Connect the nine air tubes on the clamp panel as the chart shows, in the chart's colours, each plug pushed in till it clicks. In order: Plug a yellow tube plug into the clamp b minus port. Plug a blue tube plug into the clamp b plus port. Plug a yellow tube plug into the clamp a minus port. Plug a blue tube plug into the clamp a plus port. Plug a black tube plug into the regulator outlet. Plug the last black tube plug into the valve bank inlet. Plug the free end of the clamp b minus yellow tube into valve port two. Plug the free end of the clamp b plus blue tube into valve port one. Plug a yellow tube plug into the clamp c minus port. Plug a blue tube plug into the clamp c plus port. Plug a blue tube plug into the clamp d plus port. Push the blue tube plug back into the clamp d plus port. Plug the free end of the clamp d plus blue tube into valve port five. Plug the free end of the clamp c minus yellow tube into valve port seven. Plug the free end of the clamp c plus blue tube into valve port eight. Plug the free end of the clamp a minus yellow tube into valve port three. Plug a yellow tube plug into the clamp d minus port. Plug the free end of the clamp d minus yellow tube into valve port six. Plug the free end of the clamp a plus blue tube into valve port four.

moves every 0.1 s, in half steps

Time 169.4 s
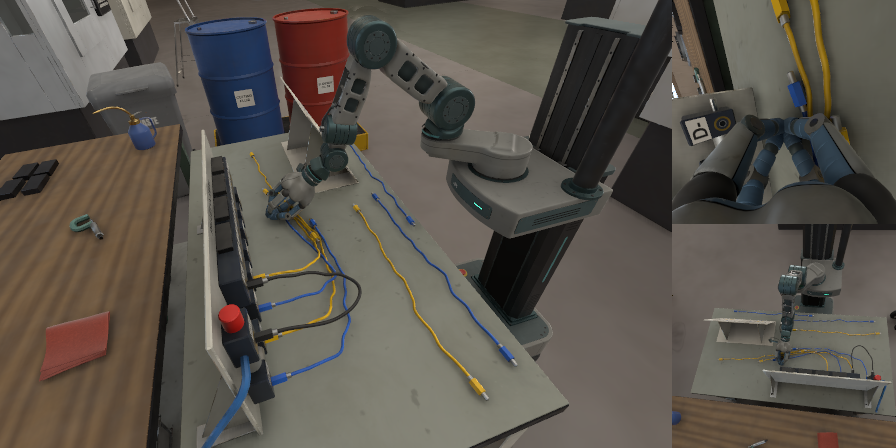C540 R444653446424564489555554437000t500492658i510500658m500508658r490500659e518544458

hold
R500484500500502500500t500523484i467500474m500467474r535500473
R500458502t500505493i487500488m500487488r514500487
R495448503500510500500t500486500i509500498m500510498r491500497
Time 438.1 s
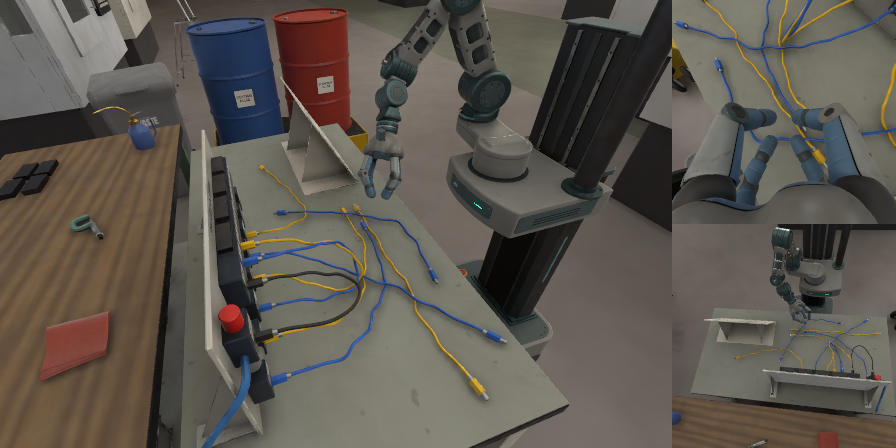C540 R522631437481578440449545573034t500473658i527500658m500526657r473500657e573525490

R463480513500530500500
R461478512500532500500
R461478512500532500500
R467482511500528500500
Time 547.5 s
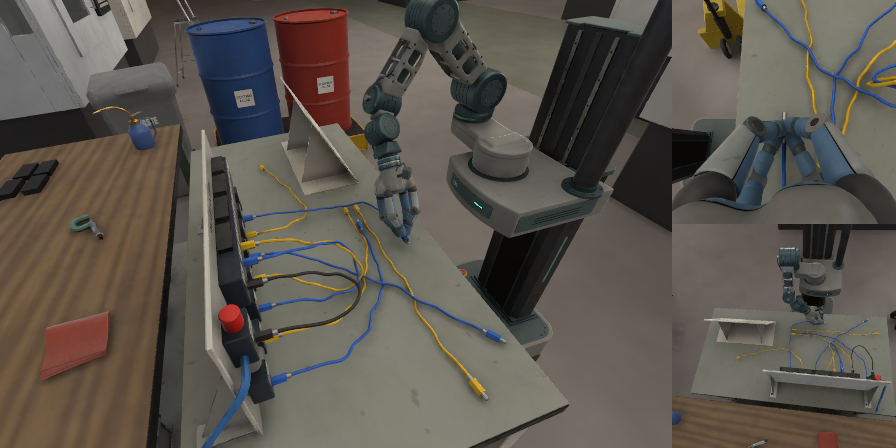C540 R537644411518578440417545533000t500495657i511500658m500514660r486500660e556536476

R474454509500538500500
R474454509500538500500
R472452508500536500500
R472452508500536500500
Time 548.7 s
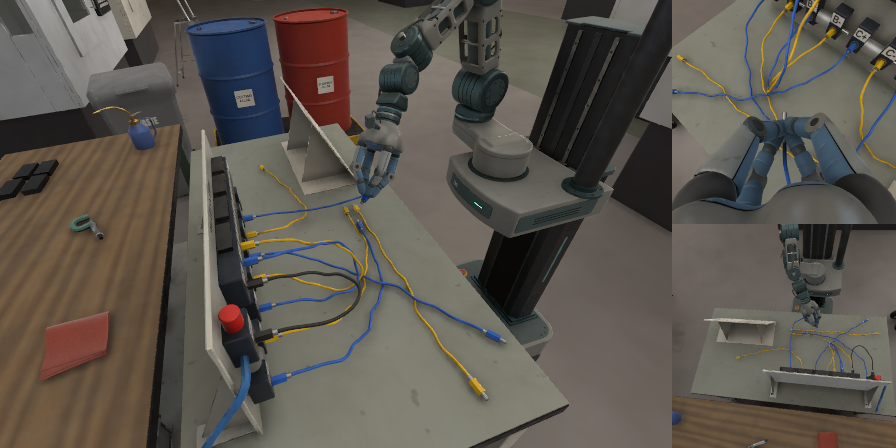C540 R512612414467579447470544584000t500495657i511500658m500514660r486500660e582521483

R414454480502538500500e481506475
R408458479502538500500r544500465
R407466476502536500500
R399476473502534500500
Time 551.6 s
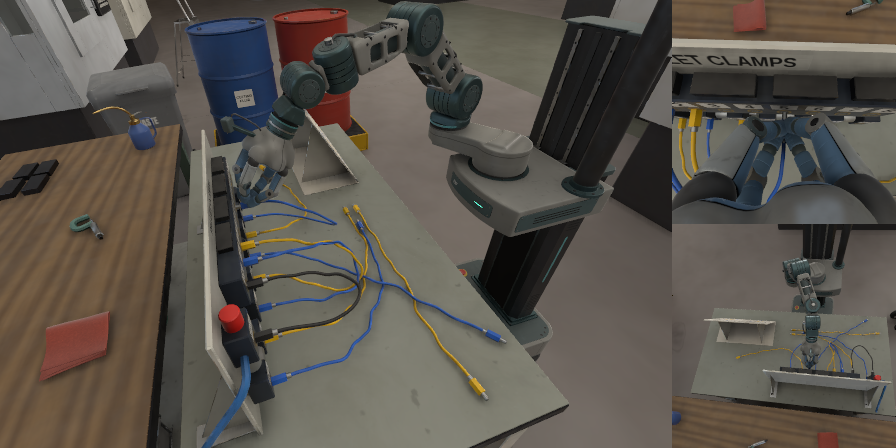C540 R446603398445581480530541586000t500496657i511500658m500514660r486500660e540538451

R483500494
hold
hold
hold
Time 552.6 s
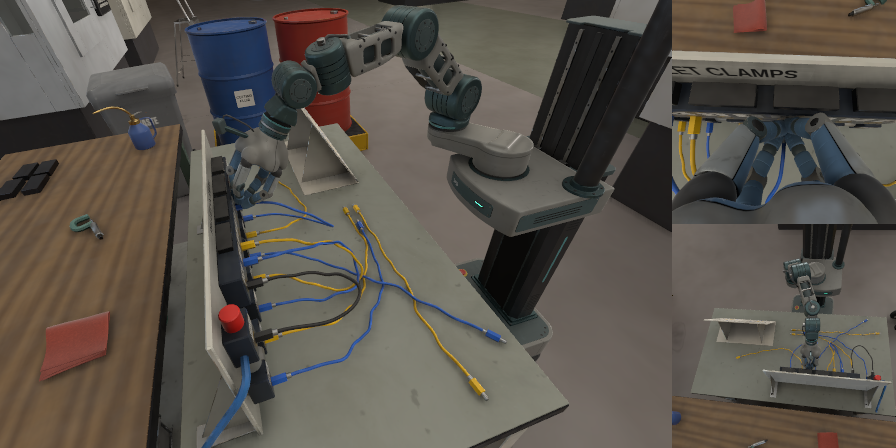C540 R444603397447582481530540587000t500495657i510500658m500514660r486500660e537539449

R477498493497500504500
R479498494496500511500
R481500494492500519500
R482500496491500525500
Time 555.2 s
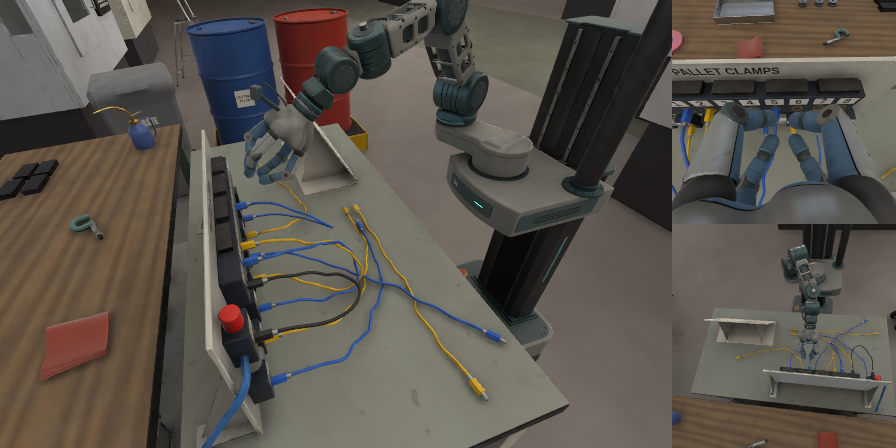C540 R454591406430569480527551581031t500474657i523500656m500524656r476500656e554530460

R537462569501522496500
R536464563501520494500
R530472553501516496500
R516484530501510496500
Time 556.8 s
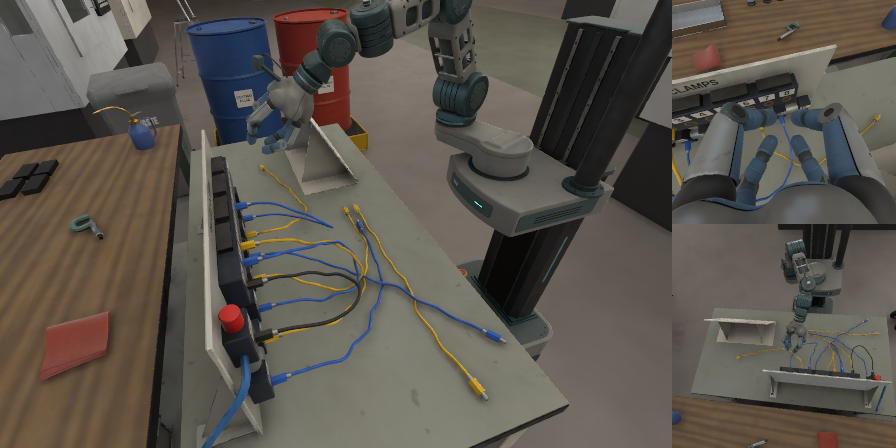C540 R452584428430571498549550572034t500473657i526500657m500526658r474500657e558526465

R451502547500520498500e468496489
R452500553500522498500e462498486
R452502555500524498500e461498482
R455502560502526500500e463498480
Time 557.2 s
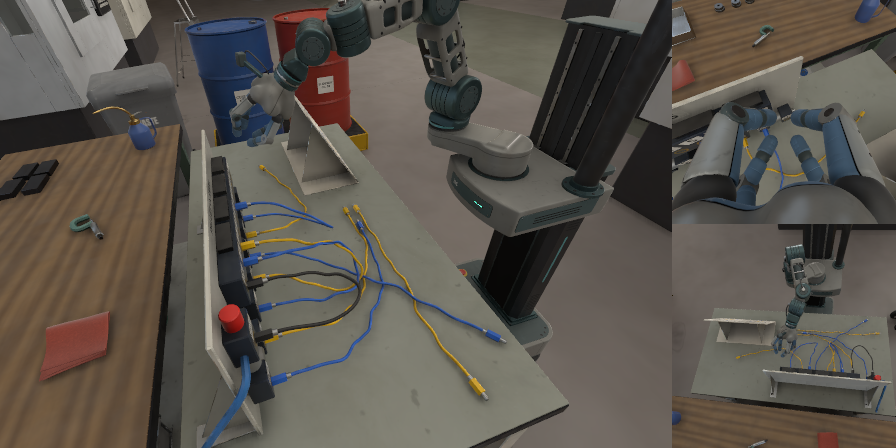C540 R442584440432573509561549563034t500473657i526500657m500526658r474500657e550525462

R459502561502528500500e464500476
R465500560500530500500e467500475
R469500559500530500500e467498473
R476500558500530500500e471498471
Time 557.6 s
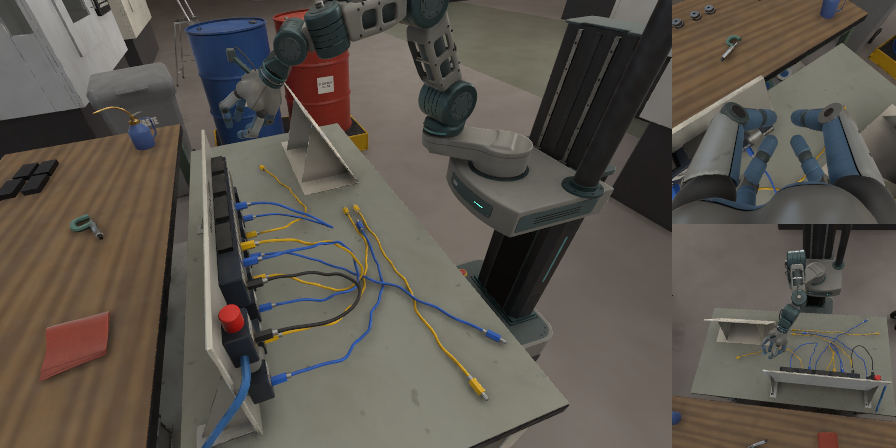C540 R434585453436573523573548549034t500473657i526500657m500526658r474500657e543525458

R484500556500530500500e474498468
R493500554500530500500e478498467
R500500549500530500500e482498468
R506500548500530498500e484500468
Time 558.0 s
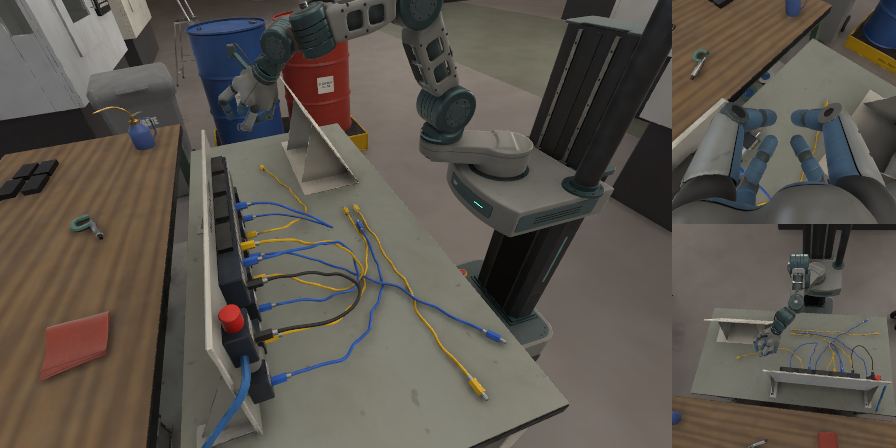C540 R433585464443574536582548531034t500473657i526500657m500526658r474500657e538525451

R511500543502528498500e489500467
R516500540502526500500e494500468
R521500535500524500500e498498471
R524500532500522500500e499500475
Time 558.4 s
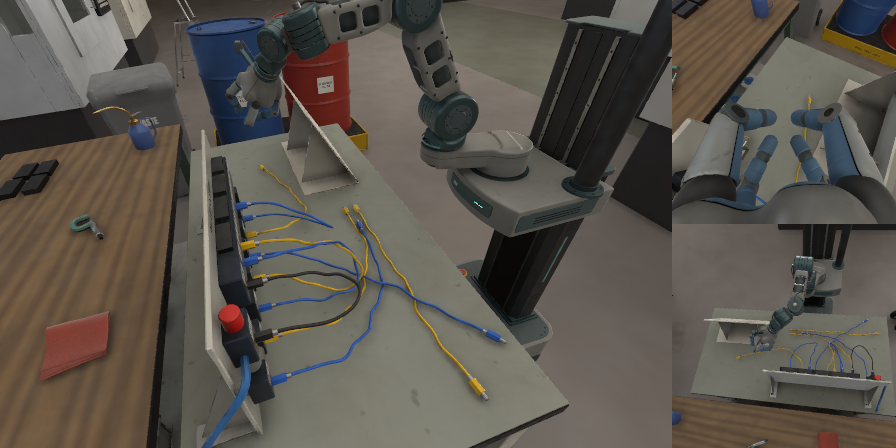C540 R437585473451574545586548516034t500473657i526500657m500526658r474500657e537525445

R525500528500520500500e501500478
R524500523500518498500e501500478
R521500519500514498500e500500482
R518500514502512500500e501500486
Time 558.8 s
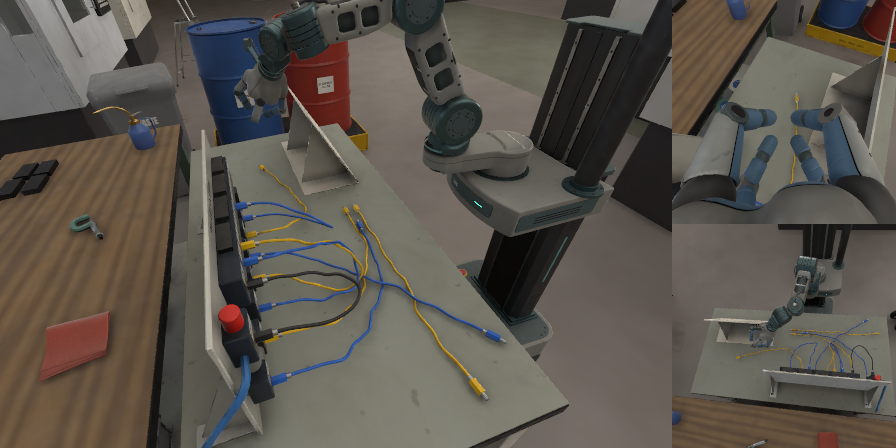C540 R442585477457574551588547506034t500473657i526500657m500526658r474500657e537524441

R514500511502510500500e502500490
R509500508500506500500e502500492
hold
R502500500
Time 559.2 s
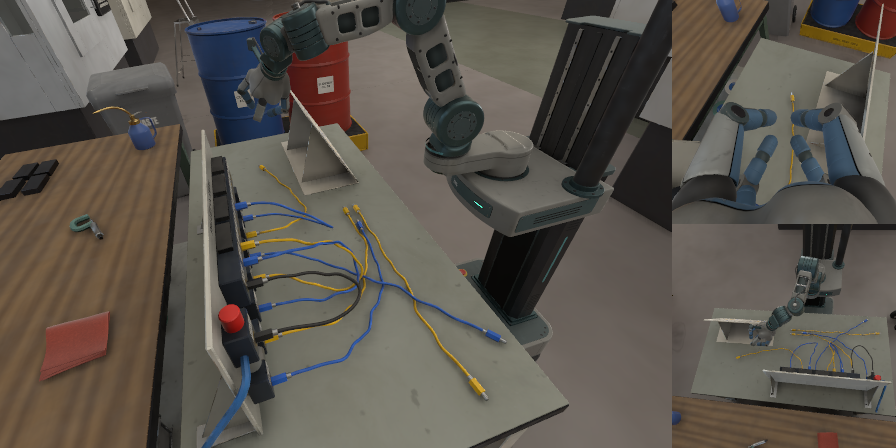C540 R444585479458574553588548502034t500473657i526500657m500526658r474500657e537524439

hold
hold
hold
R493526513500502500500
R489554524500504500500
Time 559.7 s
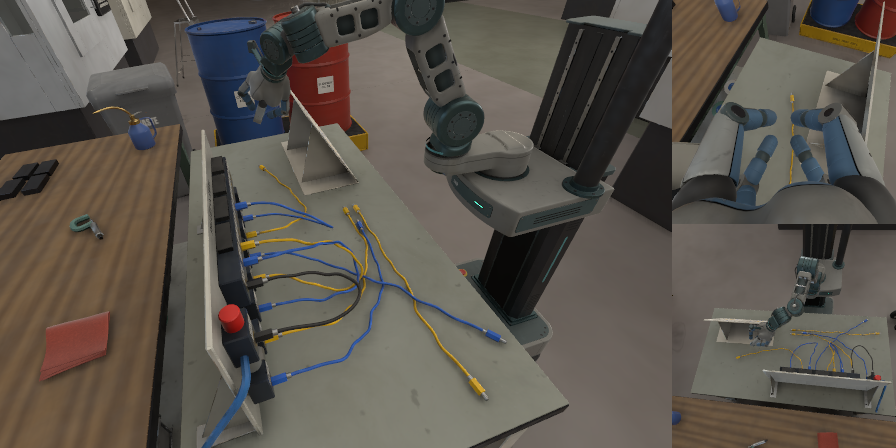C540 R443588480459574553588547502034t500473657i526500657m500526658r474500657e537525440

R486576536500506500500
R484582536500504500500
R484584536500504500500
R484586538500506500500
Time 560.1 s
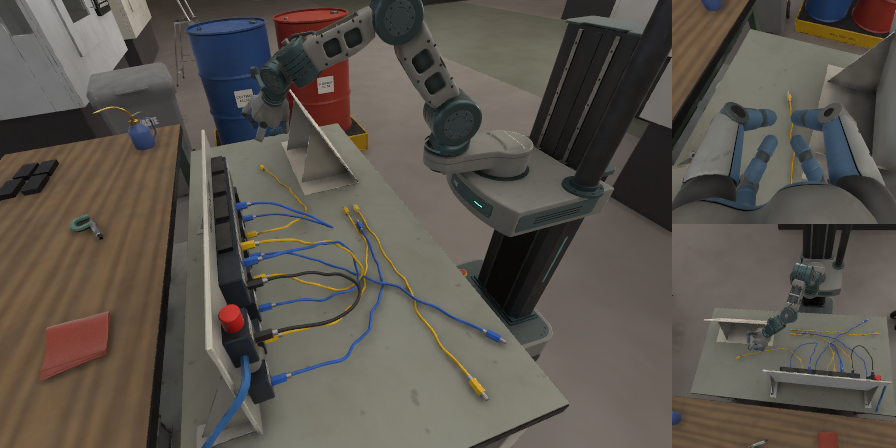C540 R440606488462574555588547498034t500473657i526500657m500526658r474500657e529529443

R485586540500506500500
R484586537500506502500
R484584538500506502500
R484582536500504500500
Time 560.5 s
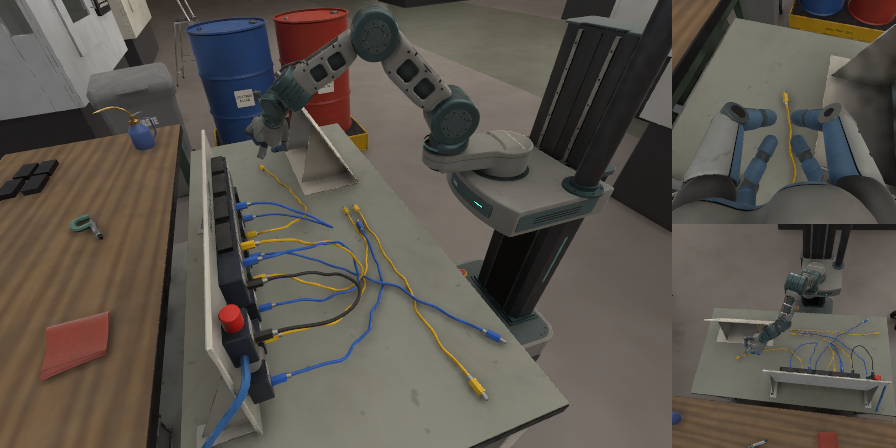C540 R437624496464574556588547494034t500473657i526500657m500526658r474500657e519537447

R488568530500502500500
R492548521500502502500
R495526513500502502500
R497512505
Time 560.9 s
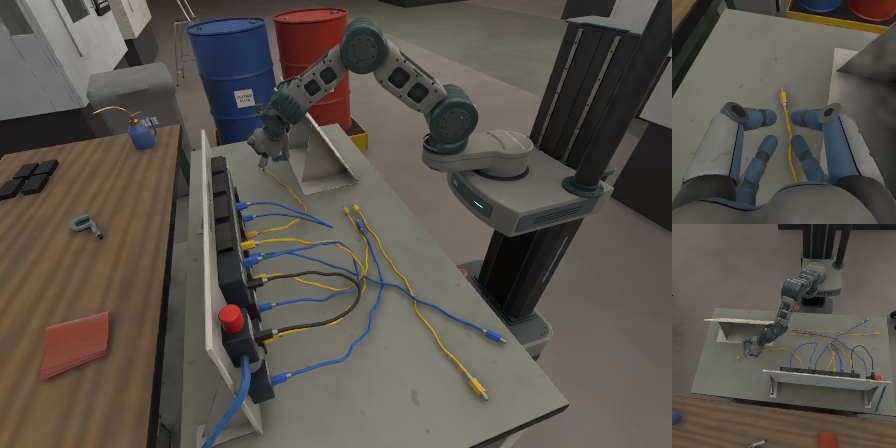C540 R435633500465574557588547492034t500473657i526500657m500526658r474500657e513544450

R498506502
hold
hold
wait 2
R487512522498500498500
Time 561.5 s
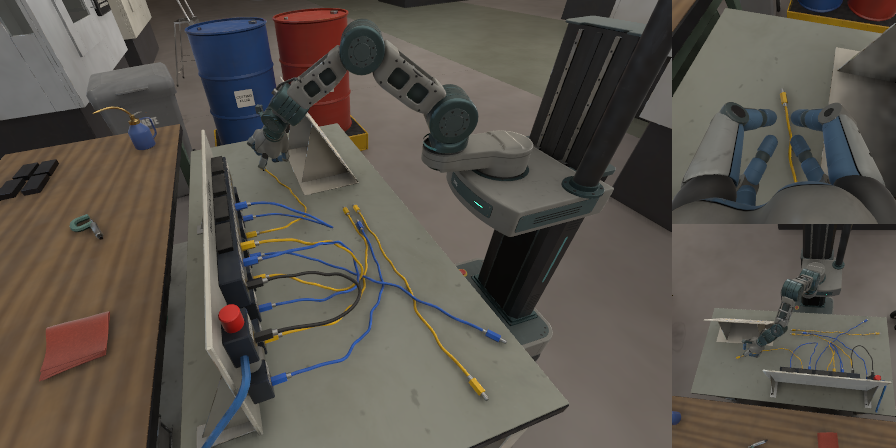C540 R435633500465574557588548492034t500473657i526500657m500526658r474500657e513544450

R474524546496498497500
R464534566496496497500
R461536569496496499500
R465536560496496499500
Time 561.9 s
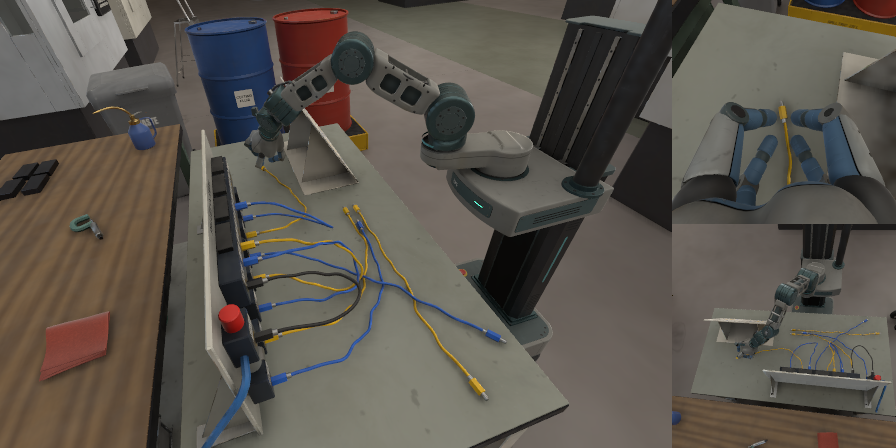C540 R428640512466577554589545493034t500473657i526500657m500526658r474500657e507553459

R471538549496496499500
R479538532
R488540518
R495534505
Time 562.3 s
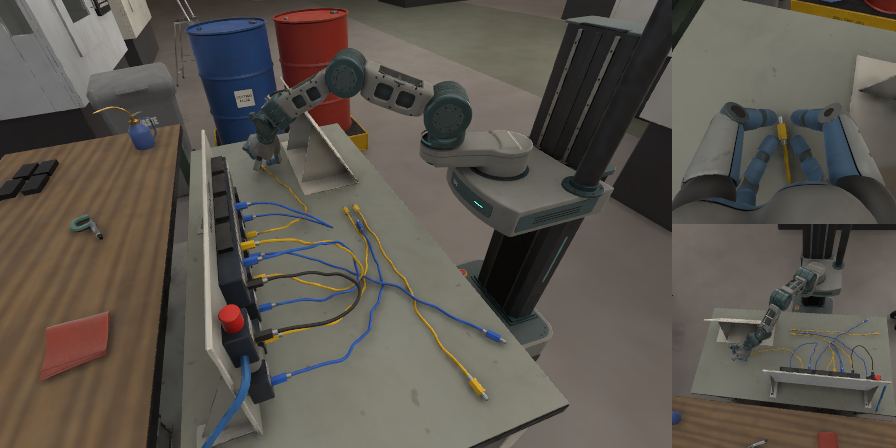C540 R423648519465578552589544493034t500473657i526500657m500526658r474500657e504562465

R498522502
R500510502
R500504500500500500500
hold
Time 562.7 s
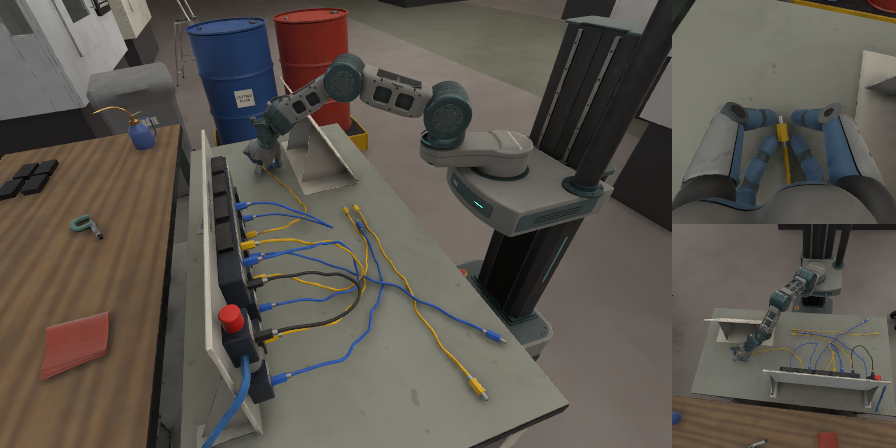C540 R423651520465578552589545493034t500473657i526500657m500526658r474500657e503565466

hold
Rt500504500i495500500m500495500r504500500
R500500500
Rt500504500i495500500m500495500r505500500
Rt500504500i495500500m500495500r505500500
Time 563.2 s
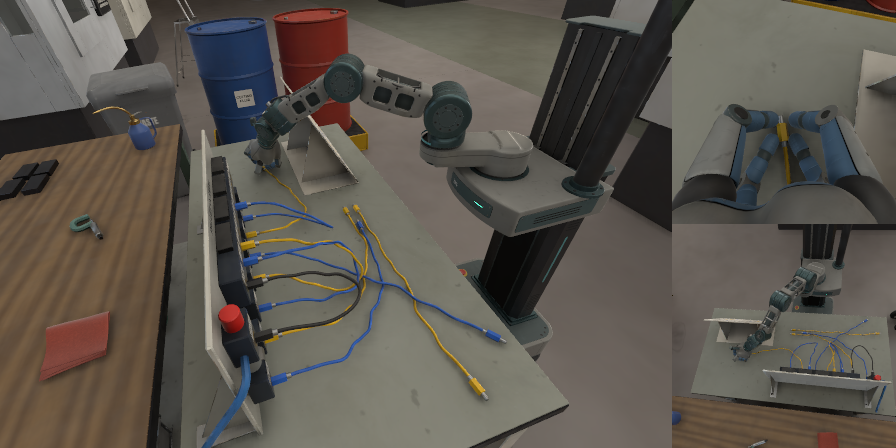C540 R423651520465578552589545493026t500477657i522500658m500522658r478500657e503565466

Rt500504500i495500500m500495500r505500500
Rt500504500i495500500m500494500r505500500
Rt500504500i495500500m500494500r505500500
Rt500505500i495500500m500494499r505500500
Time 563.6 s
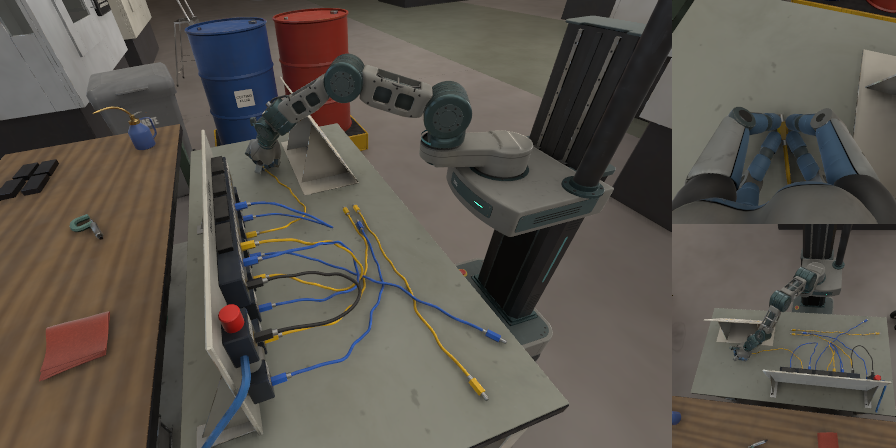C540 R423651520465578552589545493016t500482657i516500658m500517658r482500658e503565466

Rt500505500i495500500m500493499r506500499
Rt500505500i495500500m500492499r507500499
Rt500505500i495500500m500492499r508500499
R500502500t500505500i494500500m500490498r509500498
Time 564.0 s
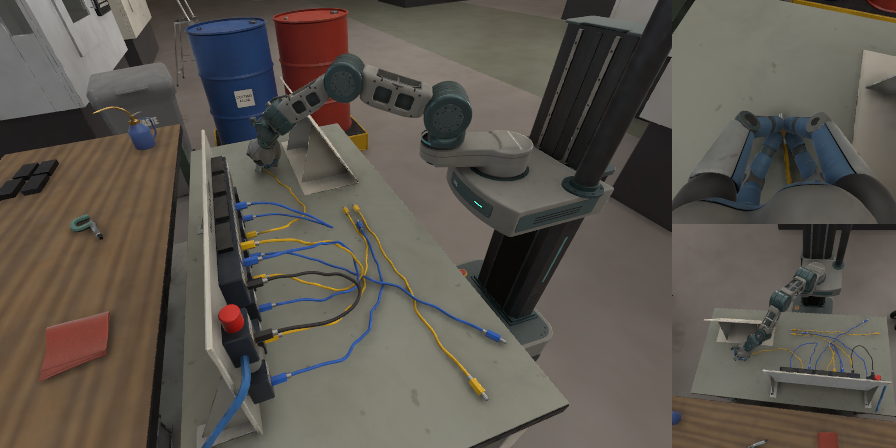C540 R423651520465578552589545493009t500487658i511500658m500515660r483500659e503565466

Rt500506499r510500497
Rt500503499i495500498m500491496r509500496
R500506502t500507497i490500495m500485493r514500494
Rt500510495i485500492m500480490r519500491
R500506502t500511494i484500491m500479489r521500490
hold
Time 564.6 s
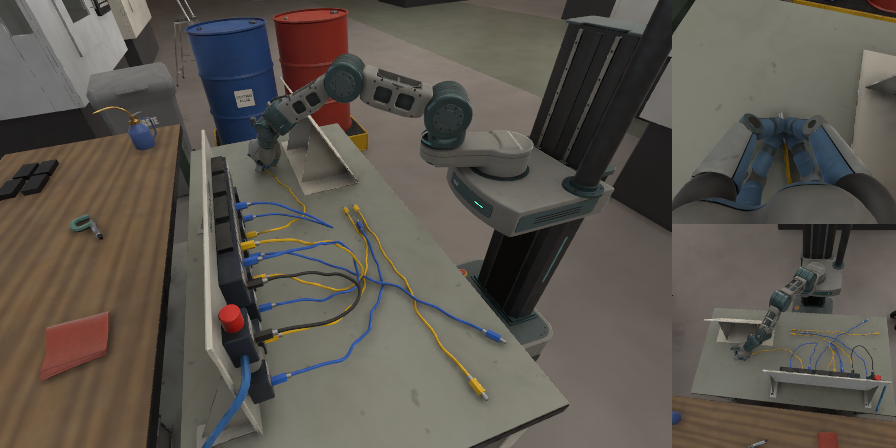C540 R423651519465578552589545493004t500490658i509500659m500514661r485500660e503565465

R500508502
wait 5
R500506502
hold
R500504502
R500502502
R500500502
R500496502
R500494502
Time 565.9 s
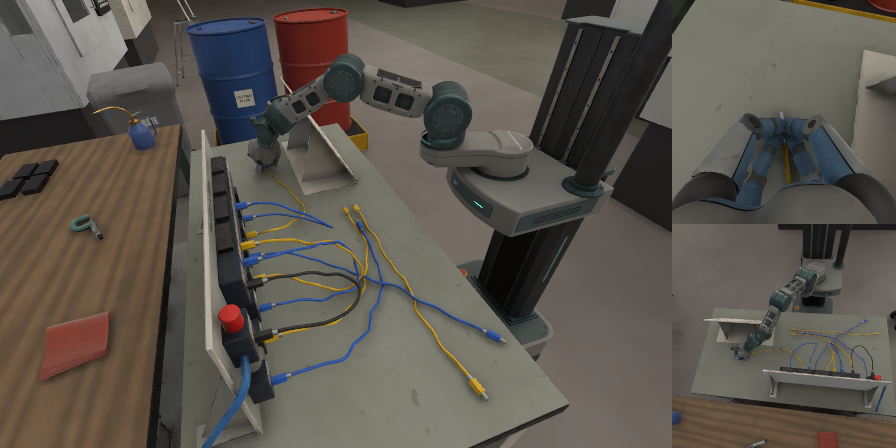C540 R423651520465578552589544493004t500490658i509500659m500514661r485500661e503565466

hold
hold
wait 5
Rt500516491i475500484m500470482r529500482
R500498500t500524484i464500472m500459470r541500470
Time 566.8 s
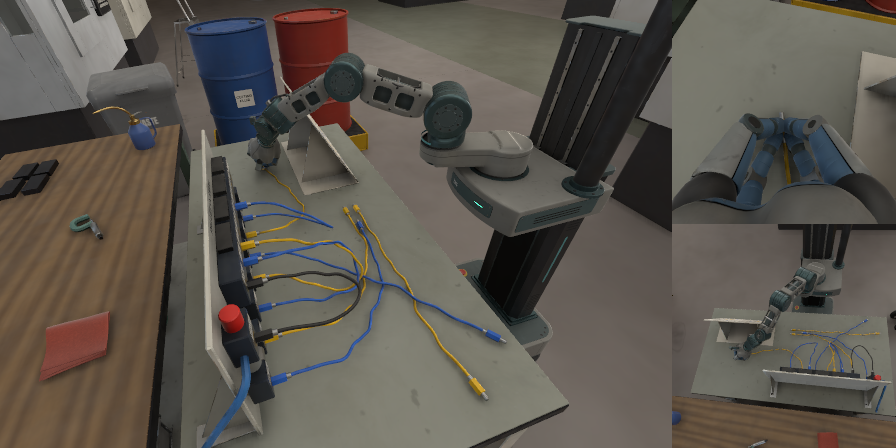C540 R423650520465578552589545493004t500491658i509500659m500514661r485500660e503564466

R500496500t500526481i460500467m500455464r544500465
Rr544500465
R500496500
R500496500
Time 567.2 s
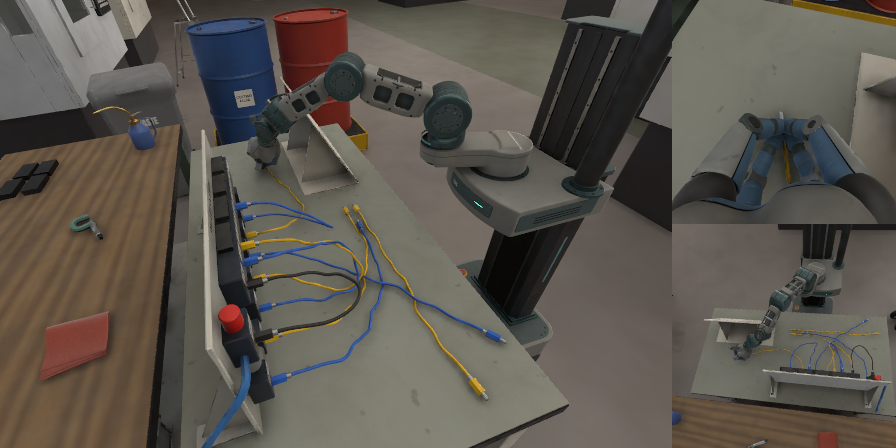C540 R423650520465578552589545493003t500492657i508500658m500513660r485500660e504564465

R500492500
R502492498
R502494500
R500498500
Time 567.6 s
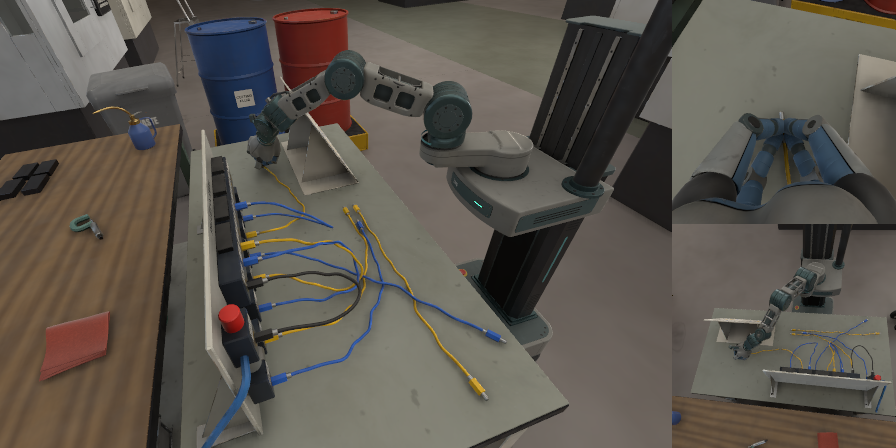C540 R423648520465578552589545493003t500492657i508500658m500513660r485500660e504563465

hold
hold
hold
R504474493500496500500
R506448479500492500500
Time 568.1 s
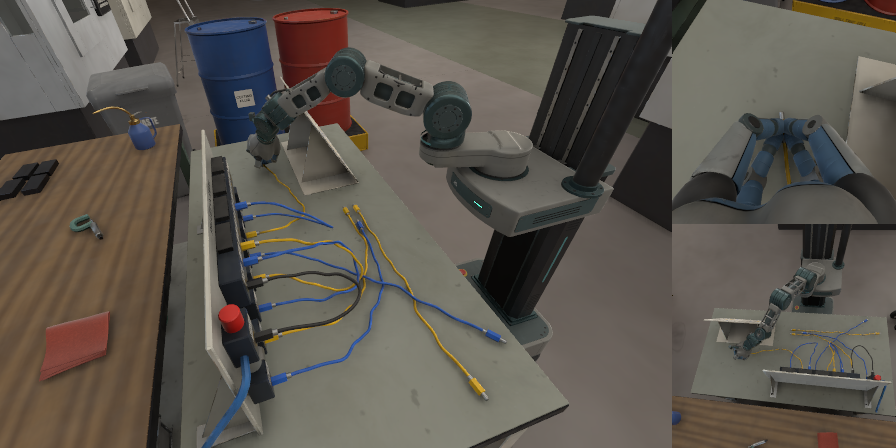C540 R423645519464578552589545495003t500492657i508500658m500513660r485500660e504561465

R516432452500482500500
R523438427498472498500
R527440412498466498500
R527442410498464498500
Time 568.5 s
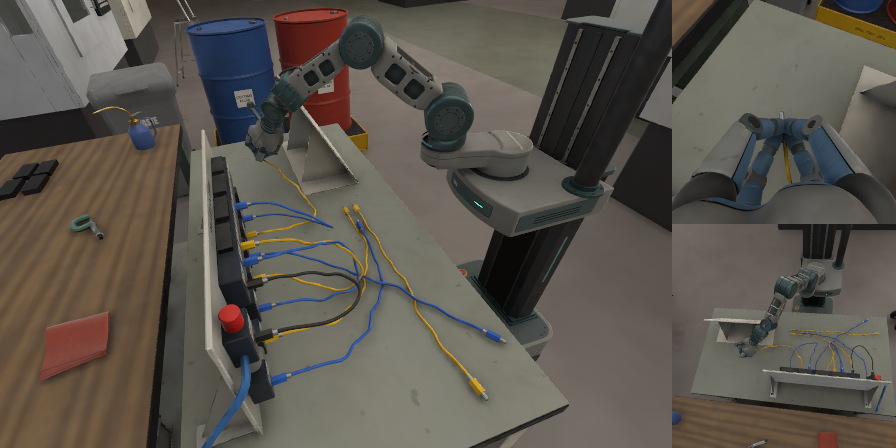C540 R428632503455578543589544513003t500492657i508500658m500513660r485500660e513544460

R528444408498464498500e561430480
R528446408498464498500
R526448407496462497500
R523450403496462497500
